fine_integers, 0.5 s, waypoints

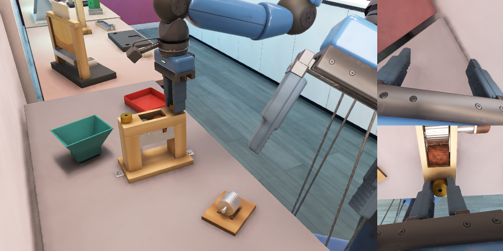R 503 -137 155, 0 0 -100, 34 -94 0, 25. L 473 339 321, 56 18 -81, 75 -53 40, 94. Base. Camera 631 536 504, -20 -84 -51, -97 24 -1
50257,-13721,15535,-30924,-5463,37,2477,47275,33891,32108,24764,14417,9057,9400,0,0,0

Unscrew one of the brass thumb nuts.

50277,-13715,15505,-27906,-14418,45,1468,47272,33904,32107,24763,14417,9056,9400,2,2,0
